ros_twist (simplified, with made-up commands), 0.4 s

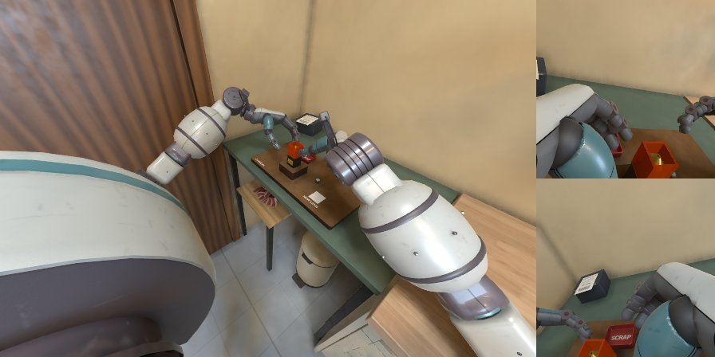R 616 395 156, 1 81 -58, 100 -1 0, 67, tips 21 14 153, 30 101 155, 6 102 154. L 613 521 121, -1 -77 -64, -100 1 0, 65, tips 21 -15 153, 34 -101 154, 9 -101 154. Base. Camera 190 69 477, 45 60 -66, 80 -60 0

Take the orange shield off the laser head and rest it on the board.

right_twist: {linear: {x: 0.006, y: 0.000, z: 0.011}, angular: {x: -0.01, y: -0.03, z: 0.00}}
right_gripper: {position: 0.055}
right_thumb: {thumb_x: 0.001, thumb_y: 0.014, thumb_z: 0.001}
right_index: {index_x: 0.000, index_y: -0.014, index_z: 0.001}
right_middle: {middle_x: 0.000, middle_y: -0.015, middle_z: 0.001}
left_twist: {linear: {x: 0.000, y: 0.001, z: -0.003}, angular: {x: 0.00, y: 0.00, z: 0.00}}
left_gripper: {position: 0.054}
left_thumb: {thumb_x: 0.000, thumb_y: -0.016, thumb_z: 0.000}
left_index: {index_x: 0.000, index_y: 0.015, index_z: 0.000}
left_middle: {middle_x: 0.000, middle_y: 0.015, middle_z: 0.000}
cmd_vel: {linear: {x: -0.001, y: 0.000}, angular: {z: -0.001}}
